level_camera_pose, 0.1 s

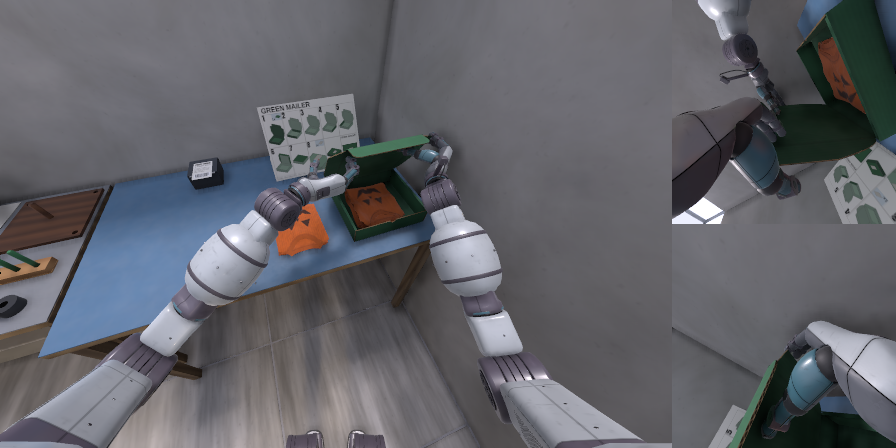R 276 408 698, -50 1 87, 87 0 50, 119, tips 21 -14 152, 30 130 153, 6 130 155. L -12 418 590, 7 0 100, -100 0 7, 81, tips 21 -8 153, 30 -109 155, 6 -109 154. Base. Head 0 50. Camera 1456, 0 77 64, 100 0 0
R569602425450501587587500550119t500500500i500500500m500500500 L497605397507500600400500507081t500500500i500500500m500500500 B500500500 E500500

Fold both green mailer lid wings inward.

R569602425449501586586500551119t500500501m500501500 L497604398507501600400500507080
